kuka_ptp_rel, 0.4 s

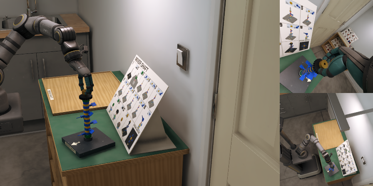R joints -33 48 -98 101 46 52 2, 411 -301 233, 0 1 -100, 31 -95 -1, 30, tips 13 19 104, 20 61 106, 5 61 105. Torso joints 506. Base. Camera 177 -1611 760, 30 87 -38, 95 -32 0

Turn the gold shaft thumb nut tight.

PTP_REL {A1 24.01, A2 -19.10, A3 24.75, A4 -4.87, A5 6.67, A6 7.86, A7 -51.49}
GRIP(30.2)
SET_middle({middle_x 1.0, middle_y -0.3, middle_z 0.0})
